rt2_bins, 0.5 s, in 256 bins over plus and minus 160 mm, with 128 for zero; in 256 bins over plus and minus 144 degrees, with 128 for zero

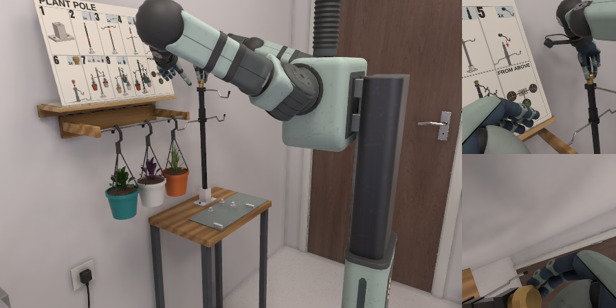R 639 -244 1266, -11 6 -99, 23 -97 -9, 24, tips 13 20 104, 20 58 106, 5 56 105, -8 36 47. L 494 65 1288, -4 -70 -72, -92 30 -24, 81, tips 13 10 103, 18 -89 104, 3 -89 105, -11 -90 102. Base. Camera -215 917 1333, 50 -82 -26, -85 -52 -1

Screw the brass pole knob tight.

0 128 128 128 128 128 128 139 128 122 128 128 133 128 128 133 128 128 128 130 128 128 128 128 128 128 0 128 128 128 128 128 128 128 128 128 128 128 128 128 128 128
